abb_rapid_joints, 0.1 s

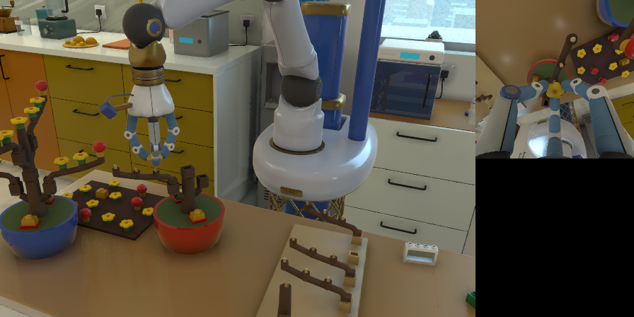R joints 6 28 -20 82 10 72 116, 531 -169 221, -1 0 -100, -79 -61 0, 23, tips 0 -20 146, 17 10 146, -16 9 146. Torso joints 503. Base. Camera 1198 289 585, -84 -35 -42, -39 92 1
MoveAbsJ [5.8,28.2,-20.0,82.5,9.9,71.5,115.5], vmax, fine, tool0;
g_MoveTo 22.9;
Set_thumb [0.0,-19.6,145.6];
Set_index [17.2,10.2,145.6];
Set_middle [-16.1,9.5,145.5];
Set_torso [502.8];
Set_base [0.0,0.0,0.0];

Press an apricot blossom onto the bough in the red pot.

MoveAbsJ [5.6,28.4,-20.0,83.5,9.7,70.1,115.3], vmax, fine, tool0;
g_MoveTo 8.3;
Set_thumb [0.0,-2.5,137.1];
Set_index [-6.0,-4.5,130.6];
Set_middle [6.2,-3.2,131.9];
Set_base [0.1,0.0,0.0];
